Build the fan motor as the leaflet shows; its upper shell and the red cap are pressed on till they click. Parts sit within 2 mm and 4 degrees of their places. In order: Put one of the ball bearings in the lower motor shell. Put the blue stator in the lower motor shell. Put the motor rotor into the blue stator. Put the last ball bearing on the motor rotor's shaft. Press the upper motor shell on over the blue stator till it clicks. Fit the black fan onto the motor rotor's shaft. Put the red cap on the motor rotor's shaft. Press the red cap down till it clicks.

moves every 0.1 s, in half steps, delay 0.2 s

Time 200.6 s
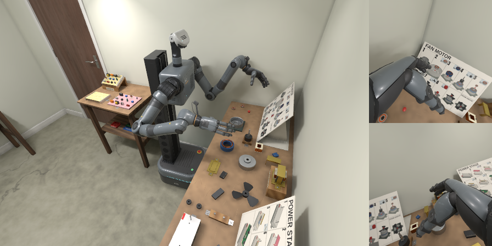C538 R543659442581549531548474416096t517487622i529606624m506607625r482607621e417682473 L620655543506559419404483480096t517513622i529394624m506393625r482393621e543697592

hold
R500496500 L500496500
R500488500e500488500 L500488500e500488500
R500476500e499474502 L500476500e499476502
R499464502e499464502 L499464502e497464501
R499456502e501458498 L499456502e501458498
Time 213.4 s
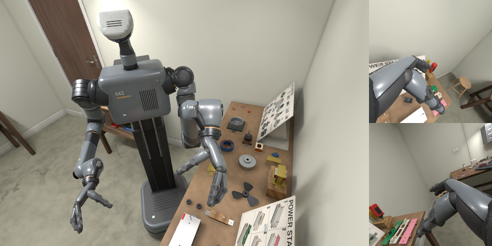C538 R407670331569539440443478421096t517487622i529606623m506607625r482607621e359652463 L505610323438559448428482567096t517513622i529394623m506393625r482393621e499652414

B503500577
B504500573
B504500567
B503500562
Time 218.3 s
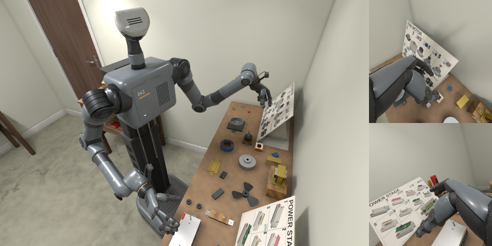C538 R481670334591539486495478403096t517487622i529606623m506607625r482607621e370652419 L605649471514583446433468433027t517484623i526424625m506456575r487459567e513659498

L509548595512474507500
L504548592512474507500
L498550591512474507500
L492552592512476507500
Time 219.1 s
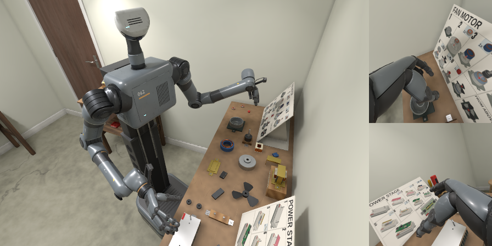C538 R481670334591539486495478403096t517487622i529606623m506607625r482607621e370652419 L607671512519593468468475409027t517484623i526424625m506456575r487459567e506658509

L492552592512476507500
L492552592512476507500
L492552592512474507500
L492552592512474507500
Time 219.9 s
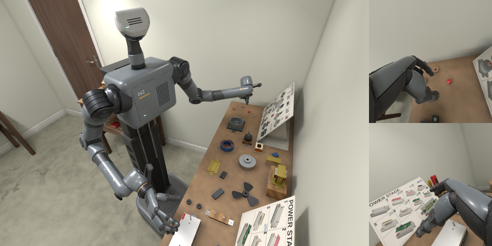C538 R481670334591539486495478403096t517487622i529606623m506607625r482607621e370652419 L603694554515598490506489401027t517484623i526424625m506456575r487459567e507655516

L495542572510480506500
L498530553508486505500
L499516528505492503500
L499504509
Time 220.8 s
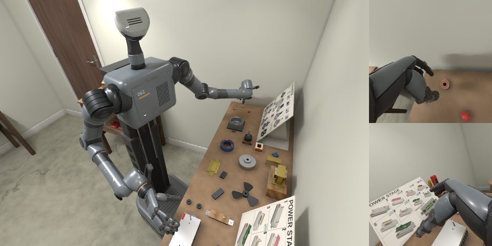C538 R481670334591539486494478403096t517487622i529606623m506607625r482607621e370652419 L601706574509600501525499403027t517484623i526424625m506456575r487459567e517648519

L508520503
L517542506
L519546507
L517540506501500498500
L511532505
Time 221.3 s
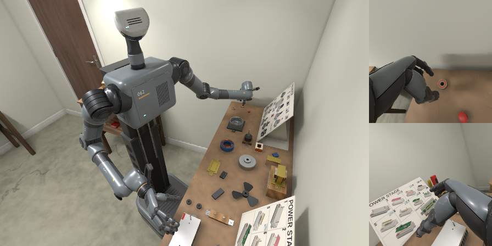C538 R480670334591539486494478403096t517487622i529606623m506607625r482607621e370652419 L603710574509600501525499403027t517484623i526424625m506456575r487459567e521647518

L505524503
L502512501
hold
hold
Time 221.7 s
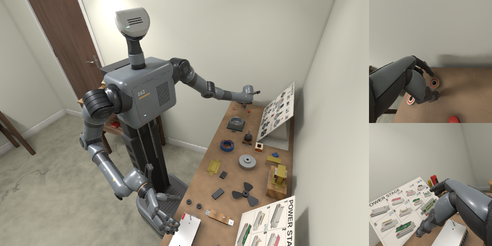C538 R481670334591539486494478403096t517487622i529606623m506607625r482607621e370652419 L606718575510600502525499403027t517484623i526424625m506456575r487459567e527644515

hold
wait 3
L497506501
L496510500
L498508499
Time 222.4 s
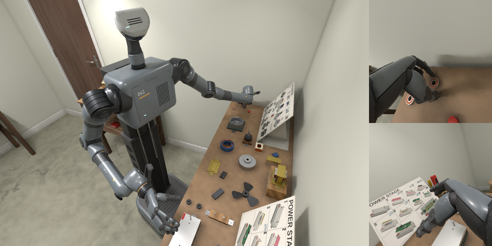C538 R481670334591539486494478403096t517487622i529606623m506607625r482607621e370652419 L606718575510599502525499403027t517484623i526424625m506456575r487459567e528644515

hold
Li500500501
Lt500500501
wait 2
L498508499
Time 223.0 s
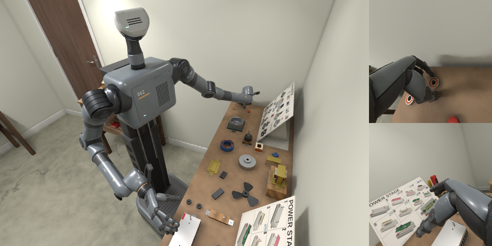C538 R480670334591539486494478403096t517487622i529606623m506607625r482607621e370652419 L605719575510599502525499403027t517483624i526424625m506456575r487459567e528643514

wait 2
L498506499t500501500
L497506498t500497500i499504500
Lt500495500i499506500
hold
Lt500494499i499508499
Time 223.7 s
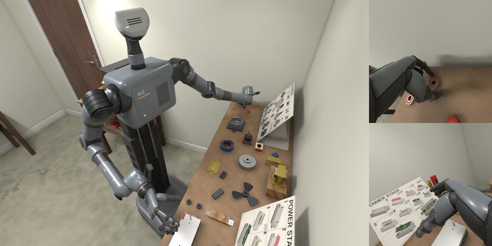C538 R481670334591539486494478403096t517487622i529606623m506607625r482607621e370652419 L605719575510599502525499403026t517483624i526424625m506456575r487459567e527644515

Lt500495499i499508499
Lt500495500
Li500505500
Lt500498499i500503499r500500499
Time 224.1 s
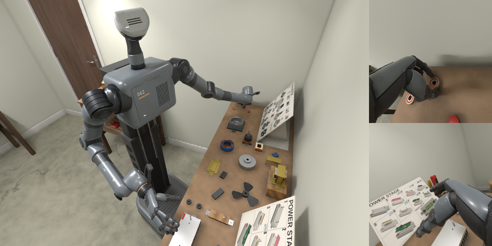C538 R480670334591539486494478403096t517487622i529606623m506607625r482607621e370652419 L605719575510599502525499403017t517478623i525431625m506456575r487459567e527644515

Lt501495498i500506498m500500497r500500497
hold
Lt501493499i500507498m500500497r500500497
Lm500500497r500500497
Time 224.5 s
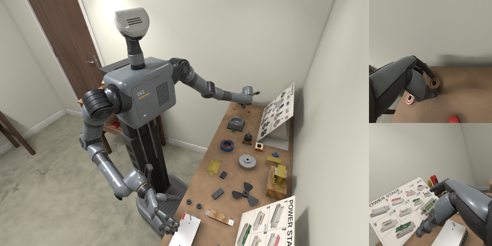C538 R480670334591539486494478403096t517487622i529606623m506607625r482607621e370652419 L605719575510599502525499403016t517477623i525433625m506456574r487459566e527644515

hold
Lm500500497r500500497
hold
L500502500m500500497r500500497
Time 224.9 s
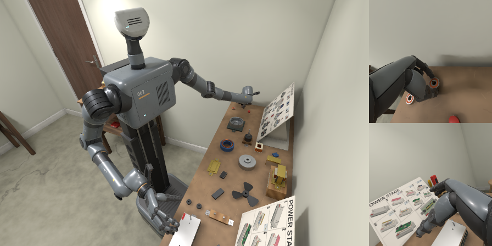C538 R480670334591539486494478403096t517487622i529606623m506607625r482607621e370652419 L605719575510599502525499403015t517476623i525433624m506456570r487459562e527644515

L498488499
L498472499
L499458502t501495499i500505499m500499498r500499499
L500454500t501497500i500504500m500500499r500499500
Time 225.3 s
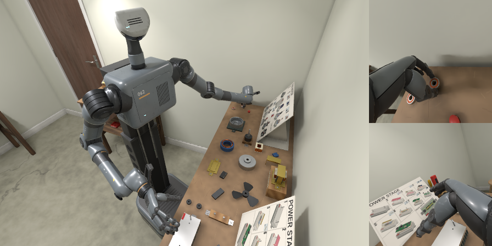C538 R481670334591539486494478403096t517487622i529606623m506607625r482607621e370652419 L605717575510599502525499403015t517476623i525433624m506456567r487459559e526644515

L498470499m500500501r500499502
Lr500500502
L500500500m500500502
hold
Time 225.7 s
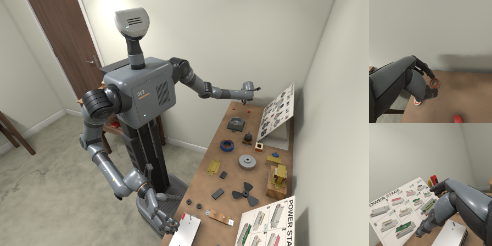C538 R480670334591539486494478403096t517487622i529606623m506607625r482607621e370652419 L605710575510599502525499403016t517477624i525433625m506456567r487458559e523646517

L499498497
L493488481500508500500
L482476461500516500500
L470468439500524500500
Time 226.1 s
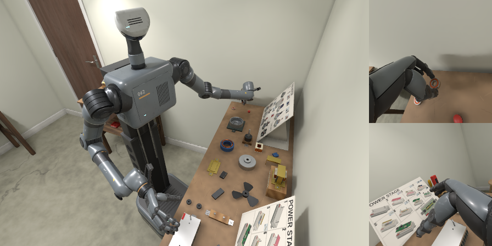C538 R481670334591539486494478403096t517487622i529606623m506607625r482607621e370652419 L605709574510599502525499403016t517477624i525433625m506456568r487459560e523646517

L462464422500532500500e409536509
L457466410498534499500e407530505
L456474404497536501500t500493499i499506499r500500501e414524498
L456484404497536501500r500500501e421518495
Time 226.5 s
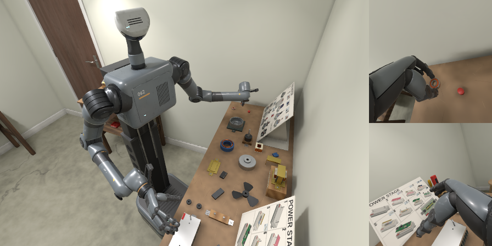C538 R481670334591539486494478403096t517487622i529606623m506607625r482607621e370652419 L598702560511599500505500400016t517477624i525433625m506456568r487459560e507653519

L456492401497536501500t501492498i500507498m500500499r500500499e424512493
L456498401499536502500i500508498m500500498e430508491
L457500402500536500500r500499498e434504492
L457502402498534499500m500500498e438502494
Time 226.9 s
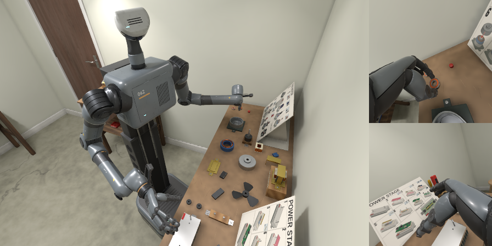C538 R481670334591539486494478403096t517487622i529606623m506607625r482607621e370652419 L589699539510599497478499402015t516476623i525434625m506456567r487458560e489657518

L461504412497532501500e447498495
L474516439497526501500e462496500
L487526468497520501500
L496520488t502493499i499506498
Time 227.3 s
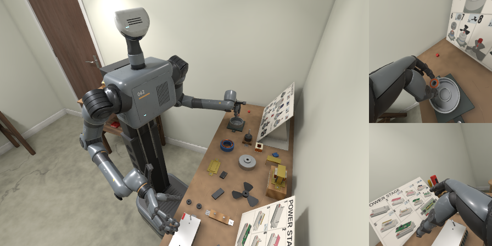C538 R481670334591539486494478403096t517487622i529606623m506607625r482607621e370652419 L580700520509599494455499411015t516476623i525434625m506456565r487458559e476658517

Lt502495500i500505499m500500501r500501500
Lm500500502r500501501
Lm500500503r500501502
hold
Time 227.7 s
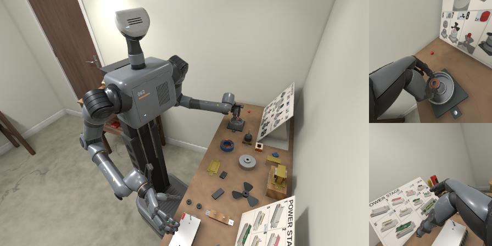C538 R481670334591539486494478403096t517487622i529606623m506607625r482607621e370652419 L579703517508599493449498414015t516477624i525434625m506456566r487458559e473657517

hold
hold
L501518503499500497500e500494512
L501534503e497494512
L501538503e499498502
